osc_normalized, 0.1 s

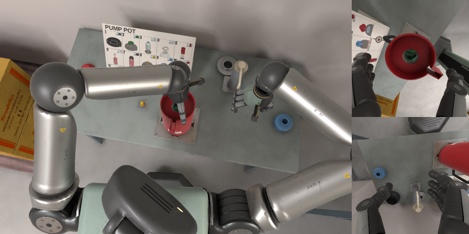R 443 -334 332, 0 0 -100, 15 99 0, 79, tips 0 -49 145, 23 48 147, 0 47 146, -23 47 147. L 465 -68 308, 3 -1 -100, -96 -29 -2, 126, tips 0 87 137, 23 -87 139, 0 -86 139, -23 -86 139. Base. Camera 112 -74 1225, 30 1 -95, 4 -100 0

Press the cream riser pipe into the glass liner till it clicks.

[0.000, 0.000, 0.000, 0.000, 0.000, 0.000, -0.24, 0.000, 0.000, 0.000, 0.000, 0.000, 0.000, 0.000, 0.000, 0.000, 0.000, 0.000, 0.000, 0.000, 0.000, 0.000, 0.000, 0.000, 0.000, -1.00, 0.000, 0.000, 0.000, 0.000, 0.000, 0.000, 0.000, 0.000, 0.000, 0.000, 0.000, 0.000, 0.000, 0.000, 0.000]
